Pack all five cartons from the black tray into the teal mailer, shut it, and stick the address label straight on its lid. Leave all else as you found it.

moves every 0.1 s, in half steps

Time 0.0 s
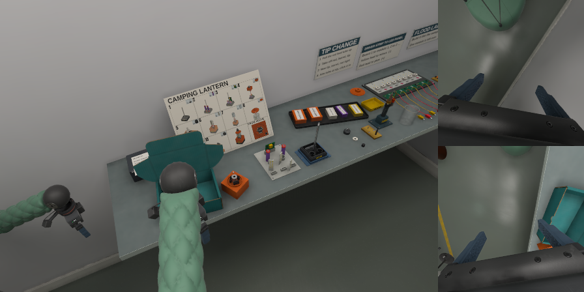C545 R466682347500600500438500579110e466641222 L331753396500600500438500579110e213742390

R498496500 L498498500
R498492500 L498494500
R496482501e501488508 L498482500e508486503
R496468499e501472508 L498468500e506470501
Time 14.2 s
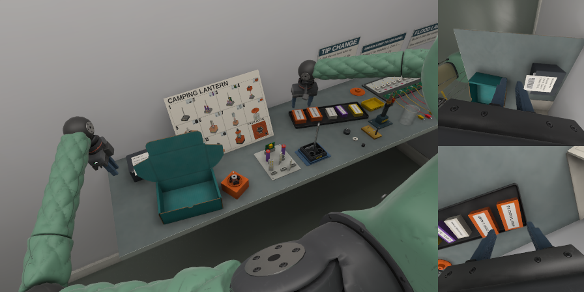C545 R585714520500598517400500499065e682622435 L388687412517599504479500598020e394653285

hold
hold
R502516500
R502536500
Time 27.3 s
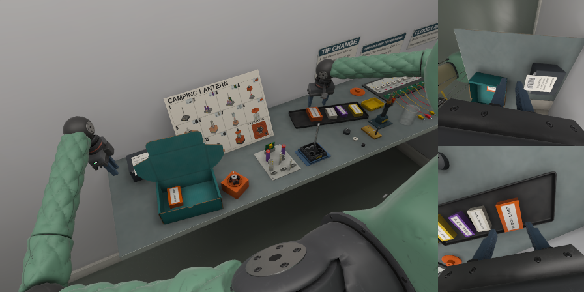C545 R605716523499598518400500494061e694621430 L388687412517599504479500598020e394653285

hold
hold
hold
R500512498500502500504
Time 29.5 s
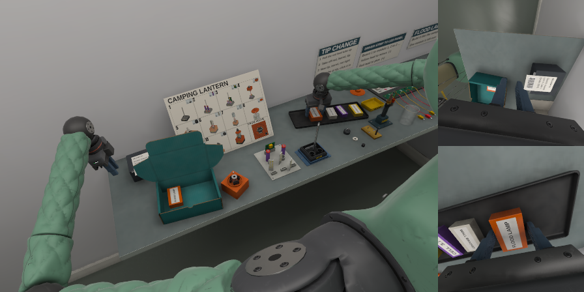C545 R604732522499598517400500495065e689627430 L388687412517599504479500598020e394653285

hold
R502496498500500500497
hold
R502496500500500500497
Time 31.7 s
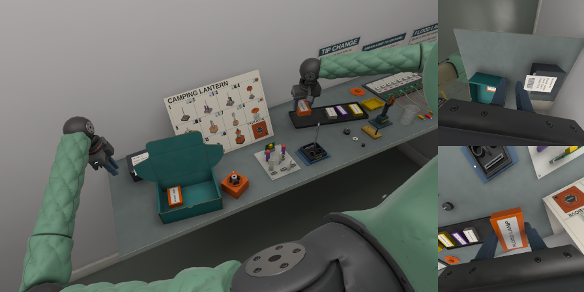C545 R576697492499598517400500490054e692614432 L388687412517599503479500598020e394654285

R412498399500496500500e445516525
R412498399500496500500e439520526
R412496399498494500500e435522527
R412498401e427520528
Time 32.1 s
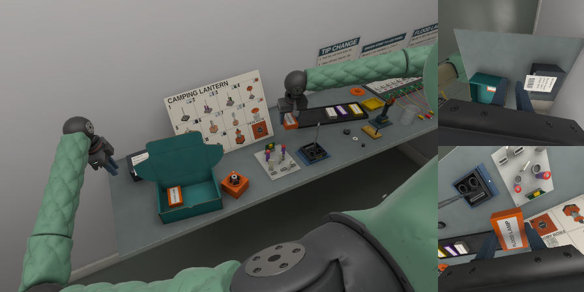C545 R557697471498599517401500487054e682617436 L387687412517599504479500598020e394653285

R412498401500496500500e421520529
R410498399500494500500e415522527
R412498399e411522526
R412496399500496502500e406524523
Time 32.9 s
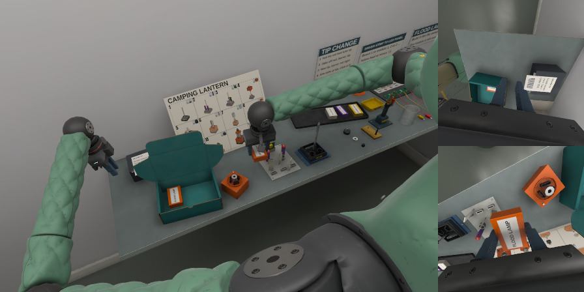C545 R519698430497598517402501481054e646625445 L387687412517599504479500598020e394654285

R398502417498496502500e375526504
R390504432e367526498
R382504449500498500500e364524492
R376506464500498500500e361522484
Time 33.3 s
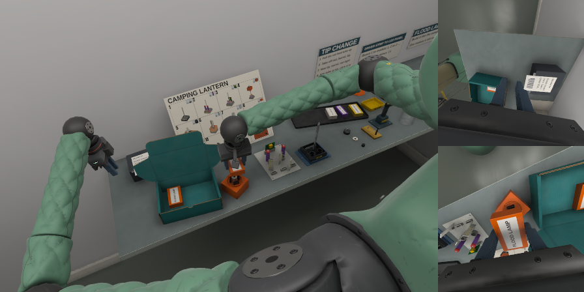C545 R495699417497599517402501479054e620630445 L387687412517599504479500598020e394653285

R374510476e364520478
R377514484e371518473
R390522488e383520469
R415530495
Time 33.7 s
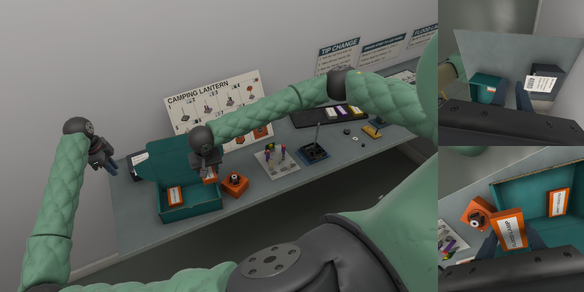C545 R470704414497599517402501479054e595633440 L387687412517598504479500598020e394653285

R445534499
R470532500
R490522501
R500508502
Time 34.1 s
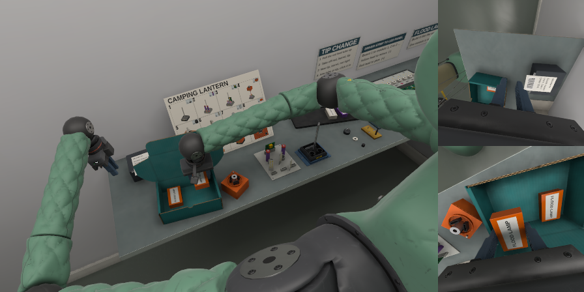C545 R464710414497599517402501479054e587637437 L388687412517599504479500598020e394653285

hold
hold
hold
hold
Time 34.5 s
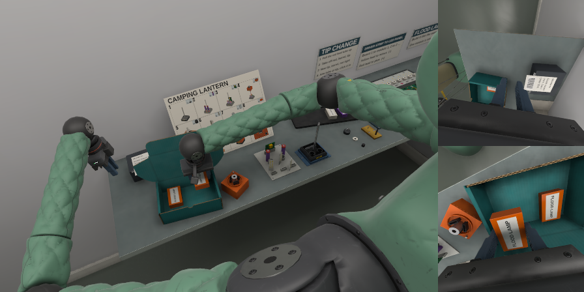C545 R463710414497599517402500478054e587637437 L387687412517598504479500598020e394653285

hold
R504498499
hold
R504496499
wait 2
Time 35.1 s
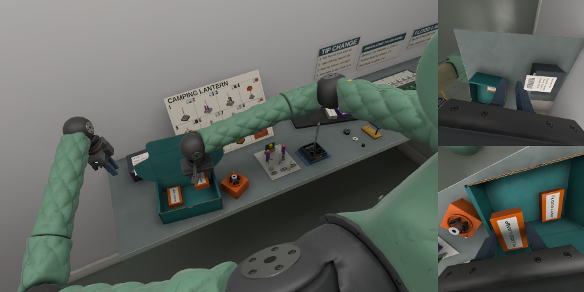C545 R464710414497599517402500478054e587637437 L387687412517599504479500598020e394653285

R502522502
R503548506e490526487
R505566505e488534483
R503564506e487536481
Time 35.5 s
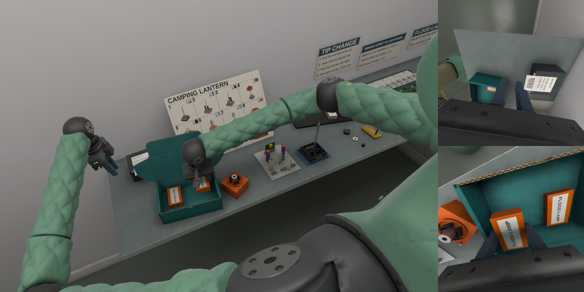C545 R464719415497599517402500479054e587641435 L387687412517598504479500598020e394653285

R502558502e487534481
R504548499e488528483
R502532500e486522486
R502522498e486518488
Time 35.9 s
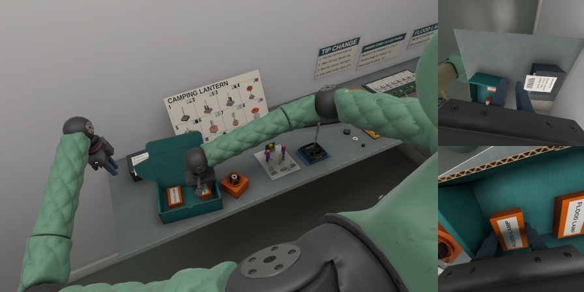C545 R464730416497599517402501479054e586646433 L387687412517598504479500598020e394653285

R501510496
hold
R502500498500500502500
hold
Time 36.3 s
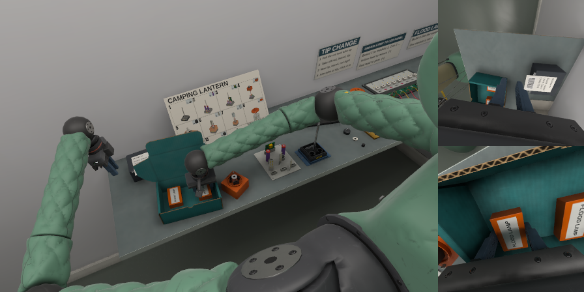C545 R464732416496599517402500478054e586647433 L387687412517599504479500598020e394653285

R502496500500500500500
hold
hold
hold
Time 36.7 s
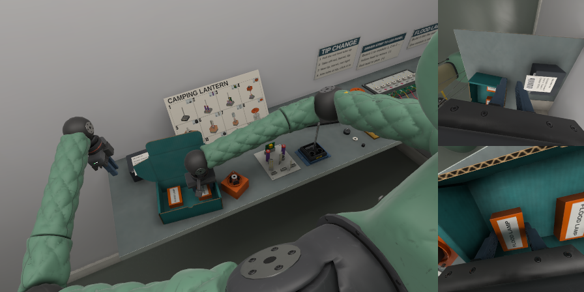C545 R464732416497599517402500478054e586647433 L387687412517598504479500598020e394653285

R504496497500500500507
hold
hold
R502478498500500502500
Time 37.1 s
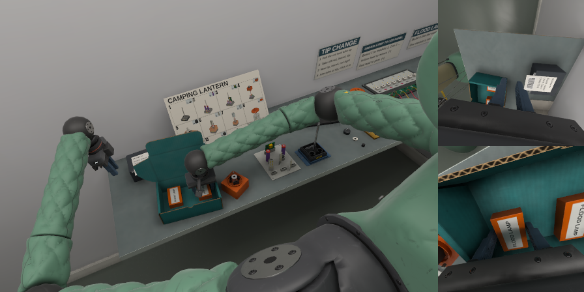C545 R464731416497599517402501478061e586647433 L387687412517599504479500598020e394653285

R502452498
R503416494e491466511
R508390487e496452517
R539388489e522450525
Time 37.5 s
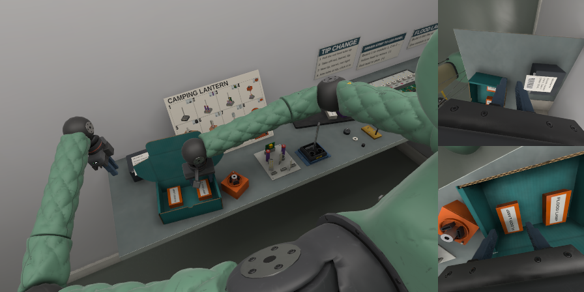C545 R464716414496598517402500478061e588640436 L387687412517598504479500598020e394653285

R576410494e554462529
R609442502e585476529
R626466509e604484526
R637484516e616490521
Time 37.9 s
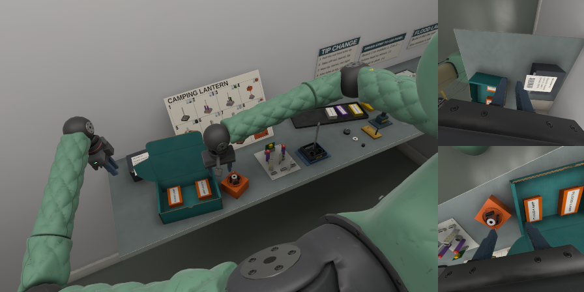C545 R487702415495598517402499478061e606633443 L388687412517599504479500598020e394653285

R634488521e617490515
R629490531e622488510
R629492545e626486504
R621496559e621482498
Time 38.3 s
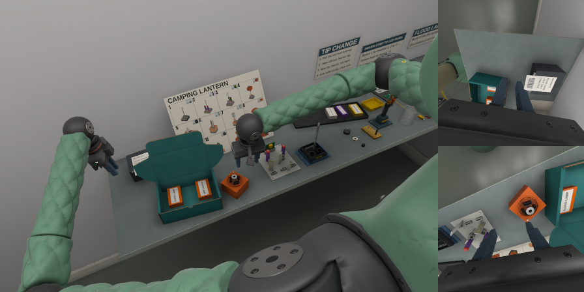C545 R513700423496598517402499478061e633629445 L387687412517598504479500598020e394653285

R618496571500502498500e618480492
R611498578e609482488
R608498583e607478484
R606498583e602476480
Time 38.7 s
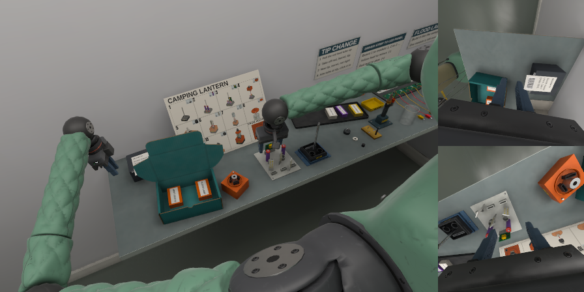C545 R536701440496598517402500479061e659624443 L388687412517598504479500598020e394653285

R606496583e596476477
R606498581500502500500e589484472
R606498583e587480470
R604498581
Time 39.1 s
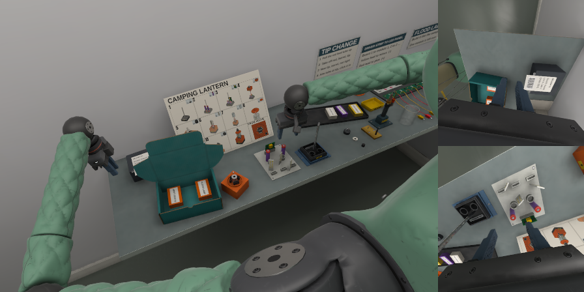C545 R558700457496599517402500480061e681619436 L387687412517598504479500598020e394653285

R606498585
R606498583
R604498581e557486470
R606498583502502500500e549482473
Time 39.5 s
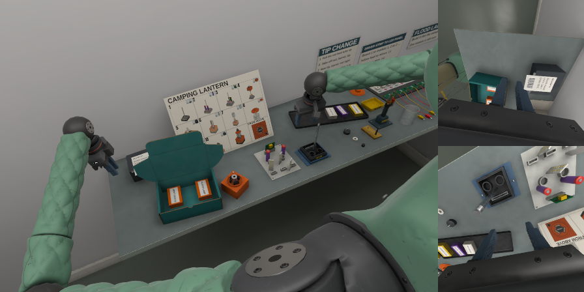C545 R577701473496599517402500480061e697615428 L388687412517598504479500598020e394653285

R604496583e541482476
R604496583
R604496581
R608498583500502500500
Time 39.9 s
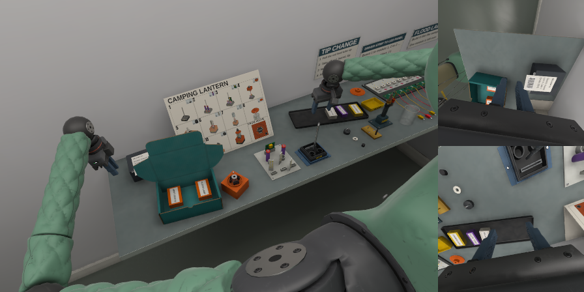C545 R601701493496598517402500481061e708612422 L388687412517599504479500598020e394653285

R604498581e517496488
R606500583e511494492
R601504579e504498497
R597520578e494512503
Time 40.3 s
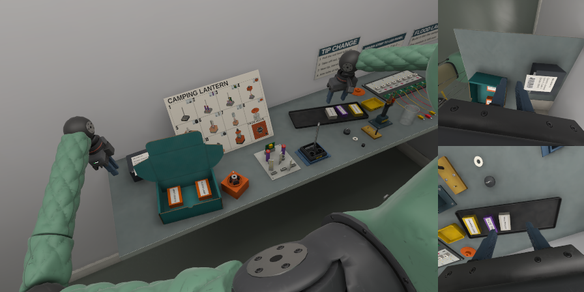C545 R623702510496599517402499481061e714610417 L388687412517599504479500598020e394654285

R590540573e485516510
R572556555
R552558540
R533548524
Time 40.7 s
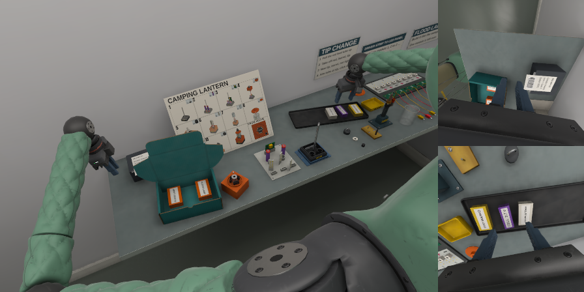C545 R637714522496599517402500481061e713613418 L388687412517599504479500598020e394654285

R520532513
R509516505
hold
hold
hold
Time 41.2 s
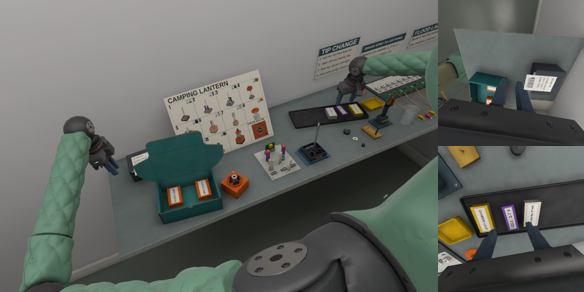C545 R639717523496598517402500481061e712616418 L388687412517599504479500598020e394654285

hold
hold
R496496497
hold
hold
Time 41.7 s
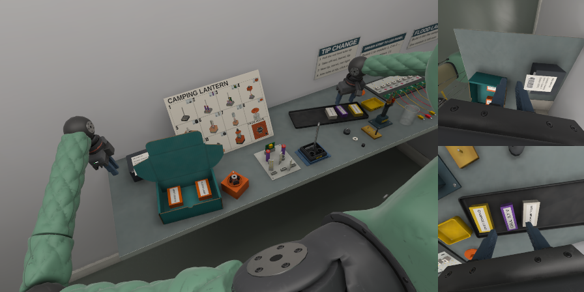C545 R638717523496598517402500481061e712616418 L388687412517599504479500598020e394654285

hold
R500510498500500500477
R500526498
R500536498
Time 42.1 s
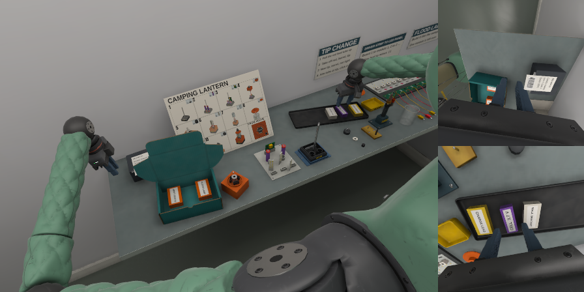C545 R638721523496598517402500481038e711617419 L388687412517599504479500598020e394654285

R500536498500502500500
R499536496
R499536496
R499532496e470520518
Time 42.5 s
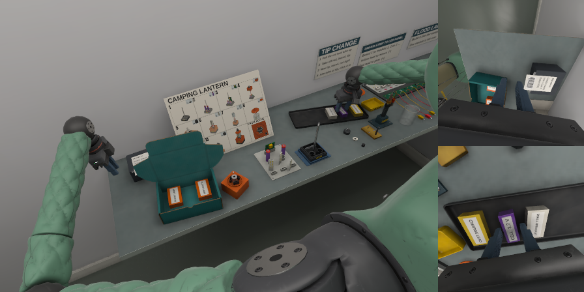C545 R638729523497599517402500482038e709621420 L388687412517599504479500598020e394654285

R500526498e470516518
R500512500
R502504498
hold
hold
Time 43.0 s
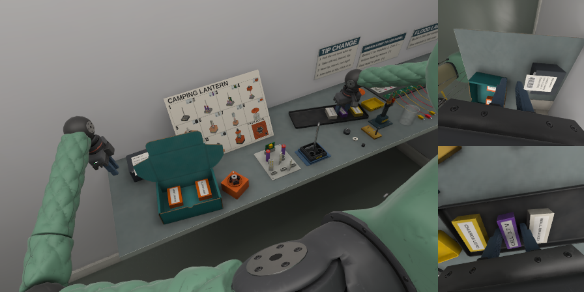C545 R638732523497599517402500482038e707622420 L388687412517599504479500598020e394653285

hold
hold
R499496496500500500497
hold
R500496498500500500497
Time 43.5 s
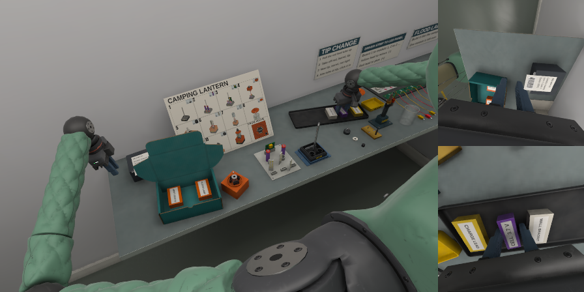C545 R638732523497599517402500482032e707621420 L388687412517599504479500598020e394653285

hold
R500496498502500500497
hold
R501496496500500500497
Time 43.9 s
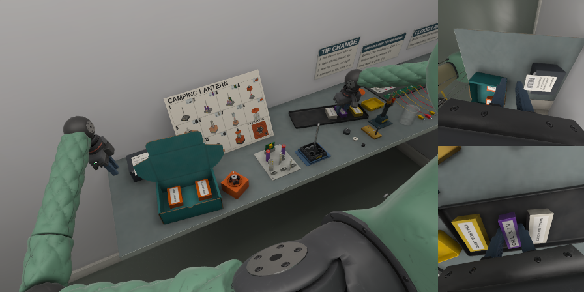C545 R638732523497598517402500482029e707621420 L388687412517599504479500598020e394653285

hold
R500482498
R497458496
R493424495
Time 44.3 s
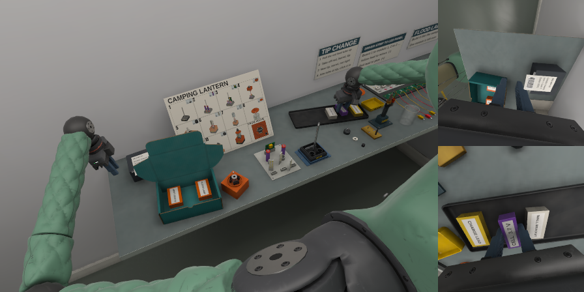C545 R638727523497598517402500482029e708620420 L388687412517599503479500598020e394653285

R491392491
R476378483e506464503
R454380474e499462508
R424408462e482476518
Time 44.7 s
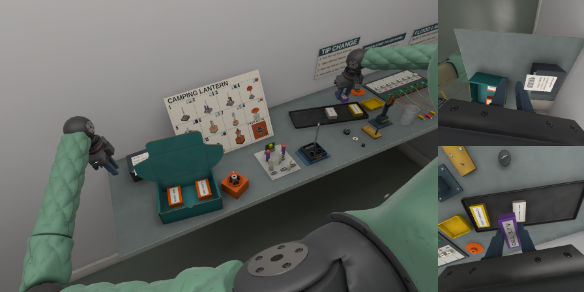C545 R631704519496598518402500482029e713612418 L388687412517599504479500598020e394653285

R403442452e469490526
R383468443500498500500
R379488437
R380494435
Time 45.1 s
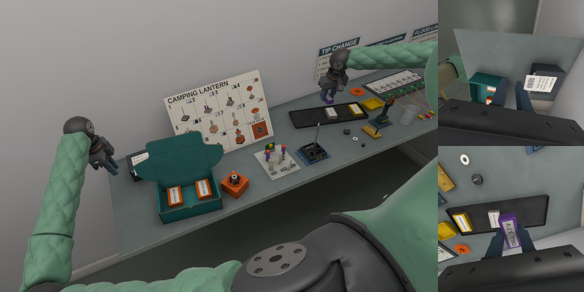C545 R608699508497598517402500481029e708611422 L388687412517599503479500598020e394654285

R382498431e437510543
R385498426
R389496422500498500500
R394498419
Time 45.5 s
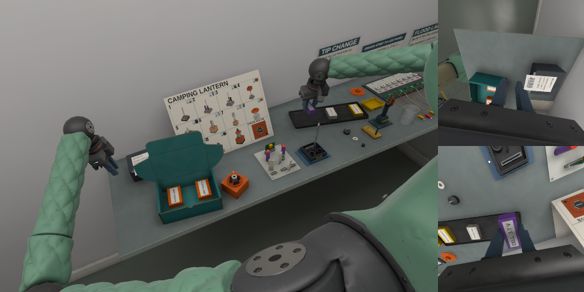C545 R583699492497598518402500481029e698613428 L388687412517599504479500598020e394653285

R396498417e430514537
R400498416e424512538
R396496413e422518537
R399498410e416522535
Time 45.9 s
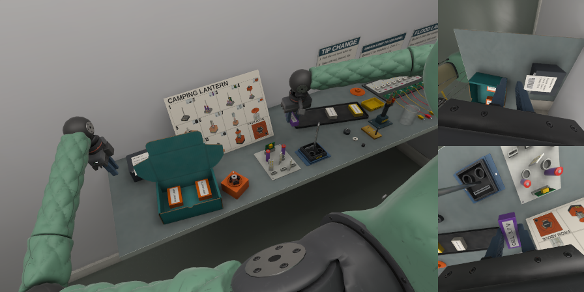C545 R564699477497598518402500481029e686615435 L387687412517599504479500598020e394653285

R404498412498498500500e414520534
R403498408e411520532
R409498407
R410498401
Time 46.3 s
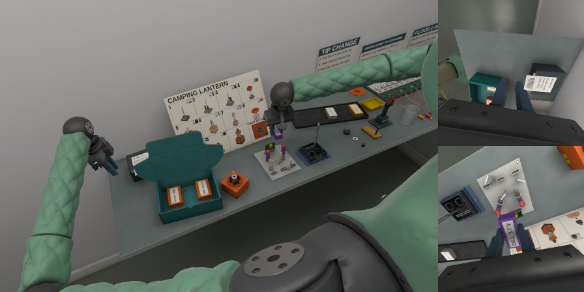C545 R541699456497599517402500480029e670619441 L387687412517598504479500598020e394653285

R412498401e402524523
R412498397500498500500e398520522
R416496396
R416498398
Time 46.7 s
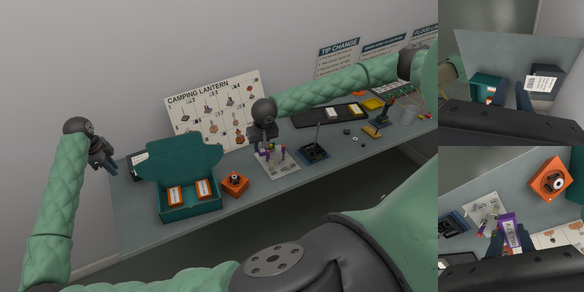C545 R523699435497599517402501479029e650623445 L387687412517598504479500598020e394653285

R413498405e386528507
R402502414e375524504
R394504429500498502500e368524497
R384506445e363526490
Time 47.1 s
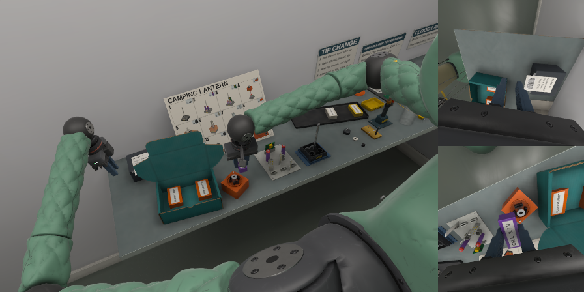C545 R501700418497598517402500478029e626628446 L387687412517598504479500598020e394653285

R378504462e363520484
R373506472e364518478
R372506481e369518471
R375508484e370516465
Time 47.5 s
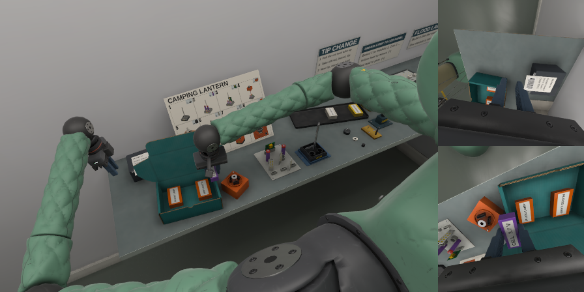C545 R474702413497599517402501478029e598631442 L387687412517598504479500598020e394653285

R379510486e373514458
R390518488e385518455
R412528493e408522458
R443536497
